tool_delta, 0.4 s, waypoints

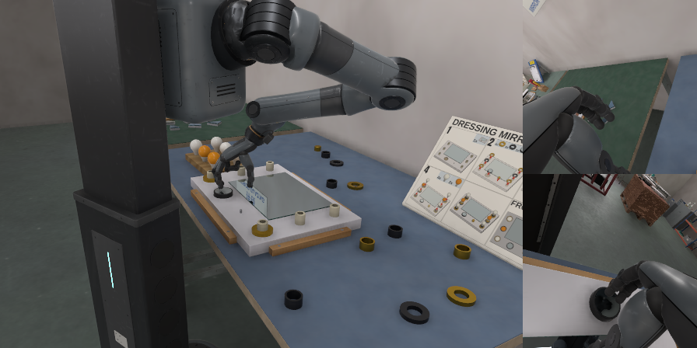R -71 439 1059, 3 100 -1, -100 3 5, 67, tips 17 5 124, 27 88 125, 6 88 125, -13 40 67. L -223 128 1548, 0 100 2, -19 2 -98, 68, tips 17 -4 124, 27 -89 125, 6 -89 125, -13 -40 67. Base. Camera 507, 0 36 93, 100 -1 0

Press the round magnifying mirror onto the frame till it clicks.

R499496517501500500499t500501500i500500500m500500500r500500500 L500500500500500500499t500500500i500500500m500500500r500500500 B500500500
